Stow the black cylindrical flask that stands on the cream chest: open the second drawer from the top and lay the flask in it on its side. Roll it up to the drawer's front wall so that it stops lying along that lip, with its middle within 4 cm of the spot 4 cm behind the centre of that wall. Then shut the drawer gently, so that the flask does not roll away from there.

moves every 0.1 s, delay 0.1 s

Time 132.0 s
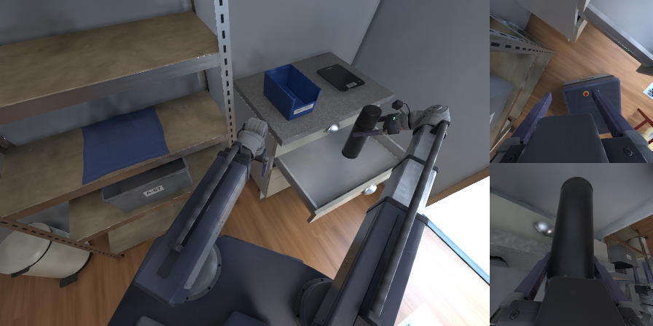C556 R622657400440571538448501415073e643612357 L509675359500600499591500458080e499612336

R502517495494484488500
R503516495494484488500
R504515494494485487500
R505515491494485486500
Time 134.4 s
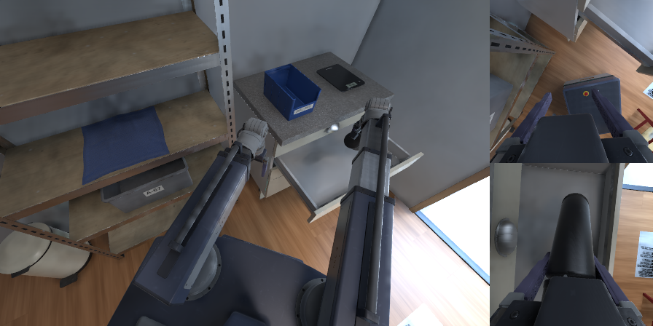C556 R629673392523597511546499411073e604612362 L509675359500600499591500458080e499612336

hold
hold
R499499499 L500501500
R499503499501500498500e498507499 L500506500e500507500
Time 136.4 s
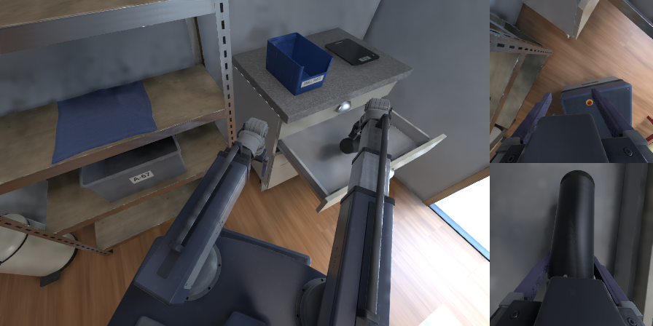C556 R629673392522597511546500411073e604612362 L509675359500600499591500458080e499612337

R499524499e498525499 L499525500e499525500
R499518500e498520499 L499519499e499520500
Re500511500 L500510500e500511500
R500500500 Le500502500
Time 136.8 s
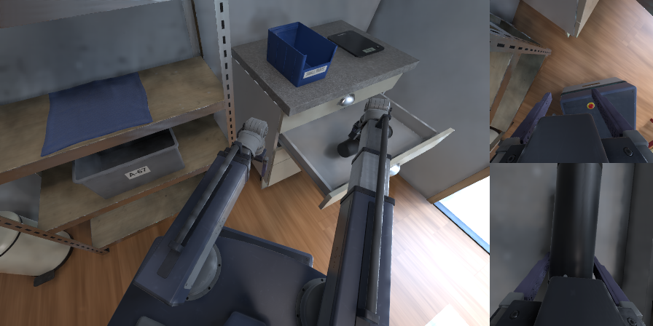C556 R629673392524596512546500411073e604612362 L509675359500600499591500458080e499612336

L500499500
hold
R500499499500500500500
hold
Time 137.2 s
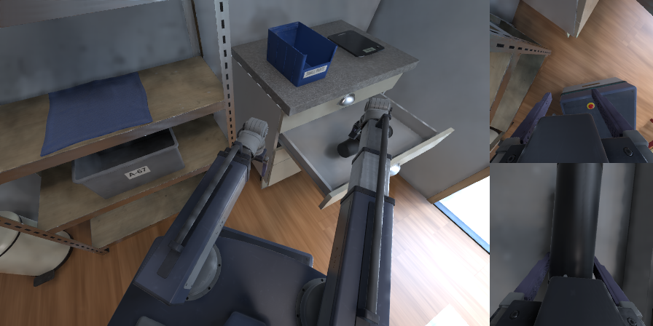C556 R629673392523597512546500411073e604612362 L509675359500600499591500458080e499612337

R500500500500500500510
hold
hold
hold
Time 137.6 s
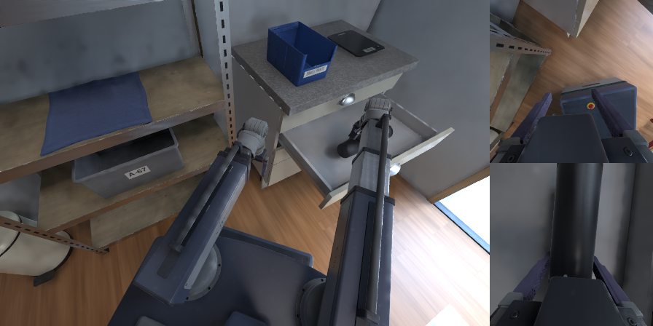C556 R629673392523597512546500411080e604612362 L509675359500600499591500458080e499612337

hold
hold
R499498499 L500498500
R499494499e500494500 L500494500e500494500
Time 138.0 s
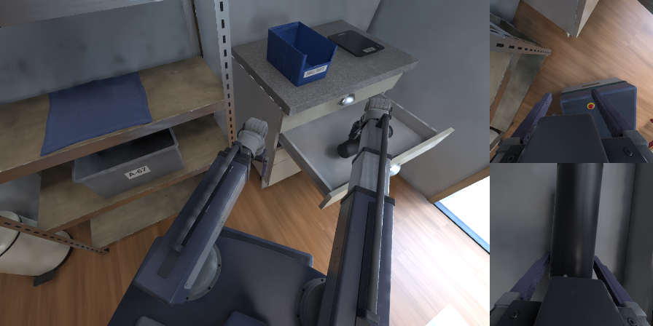C556 R629673392523597512546500411080e604612362 L509675359500600499591500458080e499612337

R500485500e500486500 L500486500e500486500
R500476500e499479500 L500476500e499479500
R500469500e498475499 L500469499e499475500
R500467500e497475498 L500467499e499475499
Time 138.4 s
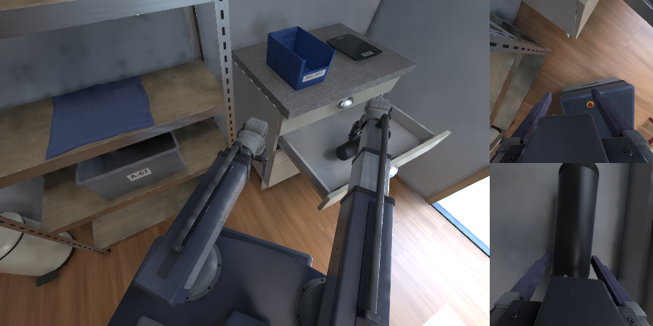C556 R629673392524596512546500411080e604612362 L509675359500600499591500458080e499612337

R500468500e498475499 L500467500e500475500
R500468500e499475500 L500468500e500475500
R500470500e500476500 L499469500e499476500
R500475500e503475502 L499474500e499475499
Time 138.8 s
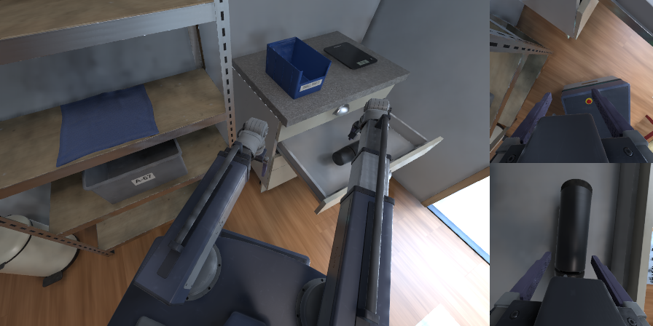C556 R629673392524596512546500411080e603612362 L509675359500600499591500458080e499612337

R500483500e503483502 L500482500e499483500
hold
hold
hold
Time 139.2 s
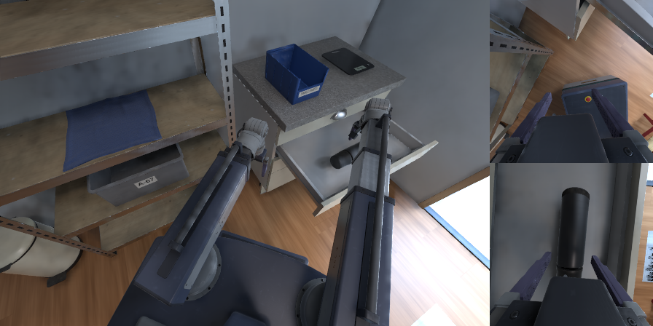C556 R629673392523597512546500411080e604612362 L509675359500600499591500458080e499612337

hold
R498500502501499502460
R497501506503499505500
R495501512505499509500
R494500517507498511500
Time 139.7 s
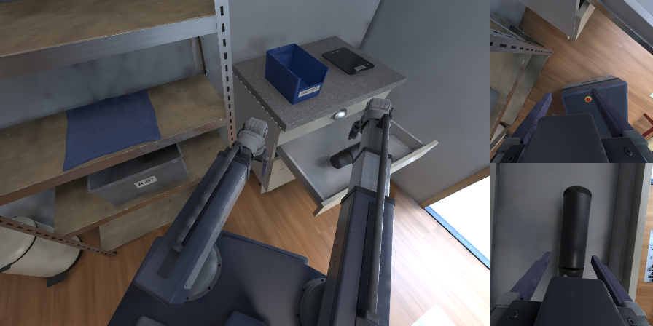C556 R628673393519597514547504412080e606612362 L509675359500600499591500458080e499612337

R493499521509498513500
R493496523511498514500
R493493524512498515500
R494490524513497515500
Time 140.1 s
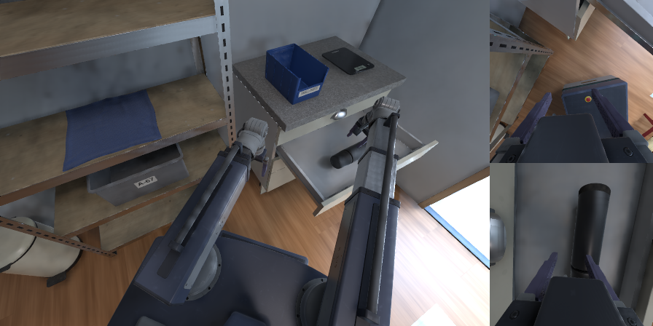C556 R626673402502597526547522414046e614612363 L509675359500600499591500458080e499612337

R495488525513498514500
R496485526513498513500
R498484524513499513500
R499483522512499512500
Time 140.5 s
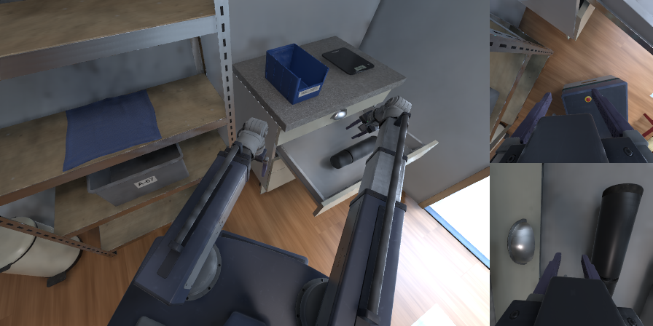C556 R624668411483589542543545421040e622612364 L509675359500600499591500458080e499612337

R500485517510499509500
R500488512507499506500
R500493506504500503500
hold
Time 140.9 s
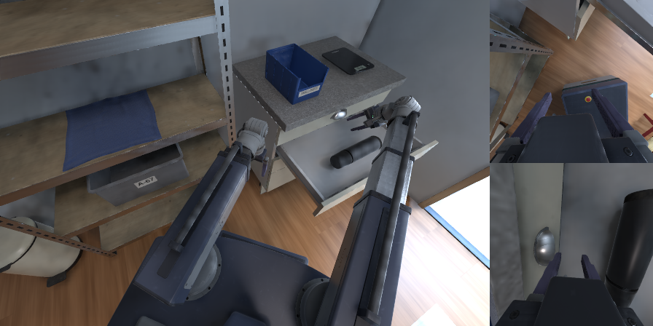C556 R624663418473581551538558428040e627612364 L509675359500600499591500458080e499612337

hold
hold
R500501500 L499501500
R500506500e500507500 L499506500e499507500
R500514500e500515500 L500514500e499515500
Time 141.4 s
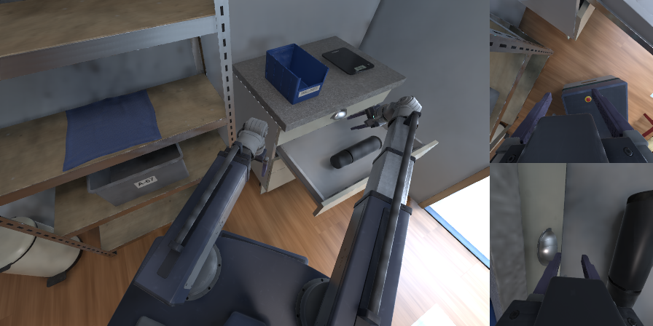C556 R624663418473581552537559428040e627613364 L509675359500600499591500458080e499613337

R500522499e499521501 L500522500e500521500
R500529499e499525502 L500529500e500525499
R499530500e499525503 L500530500e500525499
R499529500e499525503 L500530499e500525499
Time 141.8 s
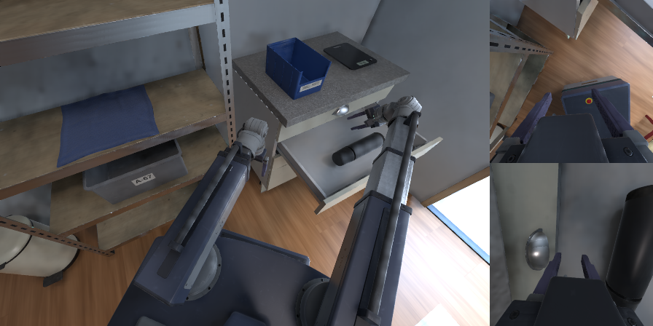C556 R624664418474582551538558427040e627613365 L509675359500600499591500458080e499614337

R499528500e500525501 L500530499e500525499
R500528500e500525501 L500531500e499525500
R500528500e500525501 L500531500e500525500
R500528500e500525501 L500531500e499525500
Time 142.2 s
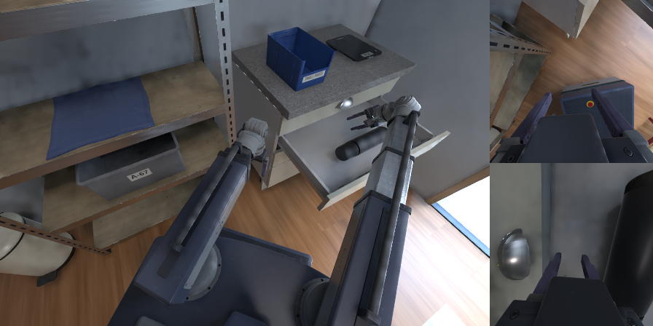C556 R624664418474582551538557427040e627613365 L509675359500600500591500458080e499613337

R500526500e500525499 L499529500e499525500
R500521500e501525497 L499524500e499525500
R500513499e501517497 L500516500e500517500
hold
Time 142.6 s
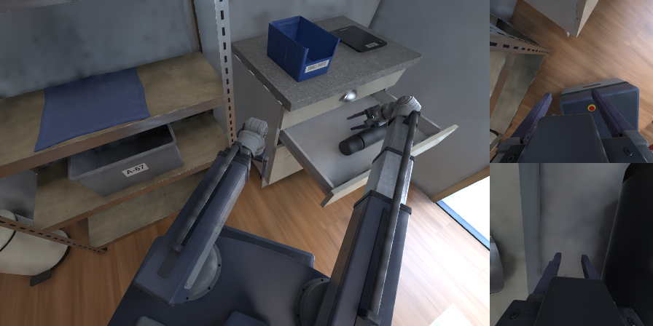C556 R624663418473581552537558428040e627613364 L509675359500600499591500458080e499613337

hold
hold
hold
hold
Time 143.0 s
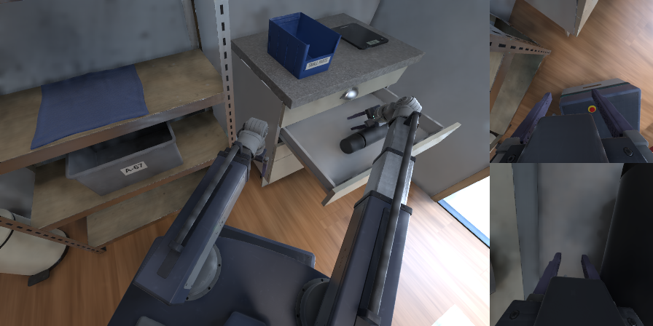C556 R624663418473581552537559428040e627612364 L509675359500600499591500458080e499612337

R501497497502500501500
R503494493503500502500
R504492491505500503500
R505491491505500503500
R505490490506500503500
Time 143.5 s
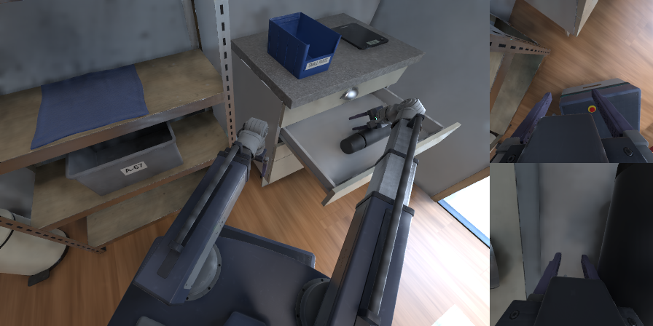C556 R625661415471578556536563431040e629612359 L509675359500600499591500458080e499612337

R506488487507500503500
R508487484507500503500
R509486482508500504500
R511485479508500504500
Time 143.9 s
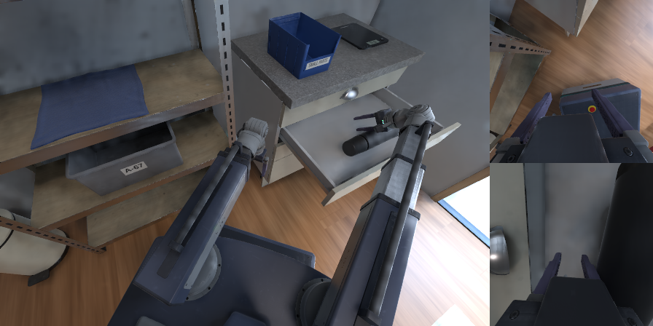C556 R628657410468572562533570436040e633612350 L509675359500600499591500458080e499612337

R512484477508500504500
R513485474507500504500
R514487473507500504500
R514488473506500503500
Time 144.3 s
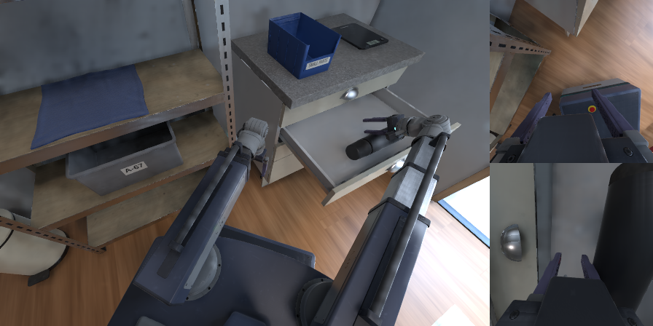C556 R632652401464563569529578444039e639612338 L509675359500600499591500458080e499612337

R514488474506500502500
R513489476505500502500
R511490478504500502500
R510492479503500502500
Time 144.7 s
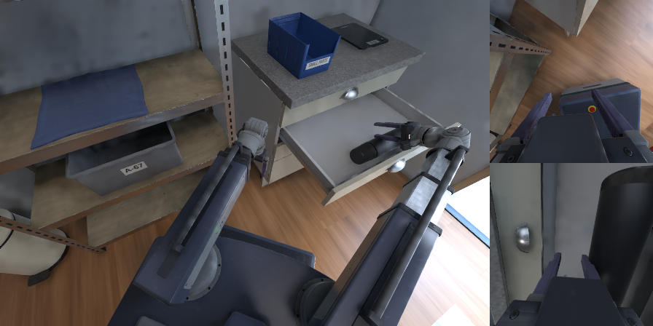C556 R638648391462557573526582450040e643612328 L509675359500600499591500458080e499612337

R509493482503500502500
R507494486
R506495488502499501500
R505496491
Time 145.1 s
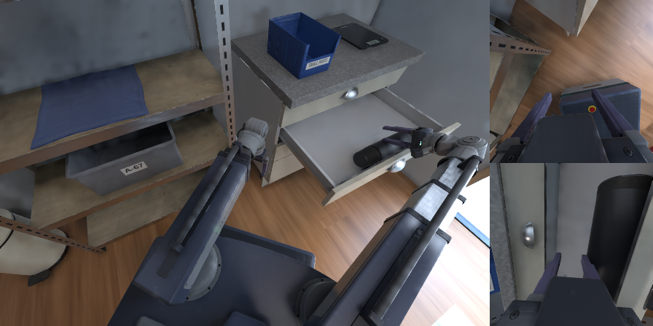C556 R641646385461553575524585453040e646612322 L509675359500600500591500458080e499612337

R504496492501500501500
R502493496503500501500
R500488498505500502500
R499480500509500504500
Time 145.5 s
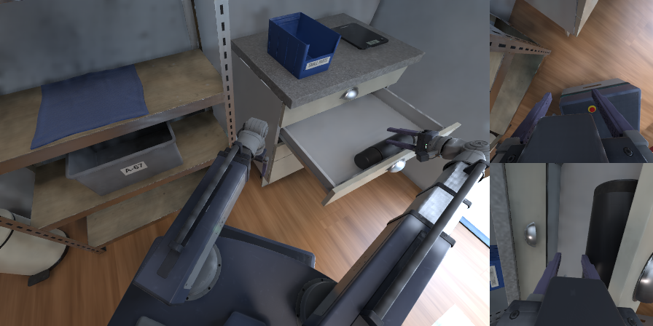C556 R642644382460550577523587456040e648612319 L509675359500600500591500458080e499612337

R501473497512500506500
R505466491514501508500
R510462482516501509524
R513461473516500509500
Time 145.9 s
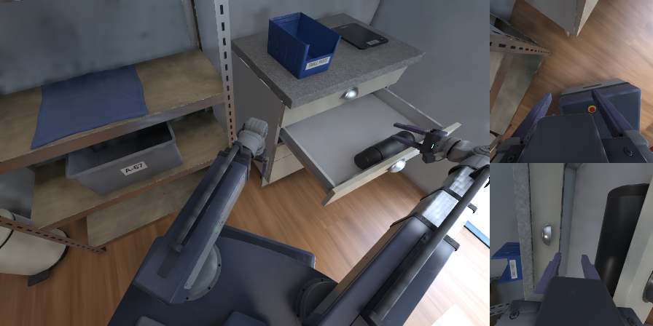C556 R644634380457534584515594470040e650612312 L509675359500600499591500458080e499612337

R517462465515500508500
R519466460513500507500
R520470458512500506500
R520474458510499505500
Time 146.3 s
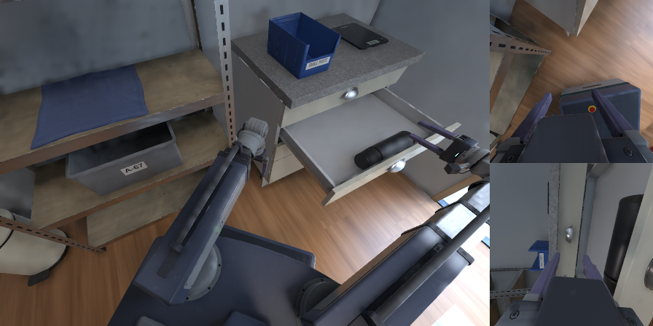C556 R650620366455513588505599488054e657612298 L509675359500600499591500458080e499612337

R518478462509499504500
R514484469506500503500
R510489478504500502500
R505494488
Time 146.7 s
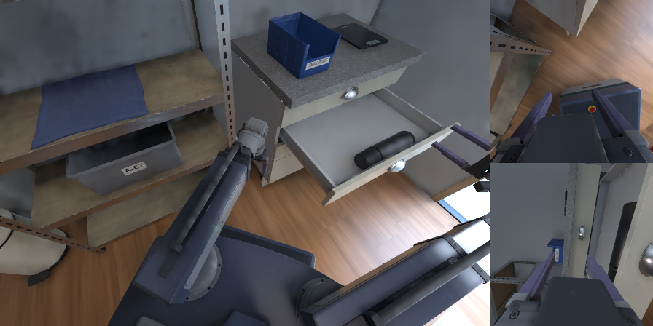C556 R657613353454501589500600499064e662612287 L509675359500600500591500458080e499612337

hold
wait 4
R499499501
hold
hold
